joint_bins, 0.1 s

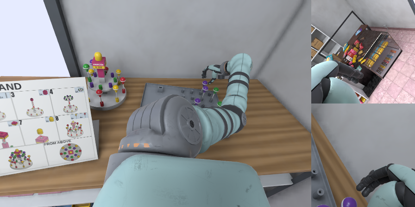R joints -44 35 102 58 98 -86 -23, -207 -781 115, 9 -15 -98, 50 -85 18, 34, tips 12 16 105, 20 63 105, 6 63 105. L joints 106 93 -55 112 135 -114 84, 414 292 457, 1 0 -100, -100 0 -1, 81, tips 13 10 103, 18 -89 104, 3 -90 105. Torso joints 280. Base. Head -85 44. Camera 42 -83 562, 1 -72 -69, -99 -9 9

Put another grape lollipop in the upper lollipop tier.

130 128 127 126 125 131 126 108 128 128 128 128 128 128 128 128 128 128 128 128 128 128 128 128 255 128 128 128 128 128 128 128 128 128 128 128 128 128 128 128
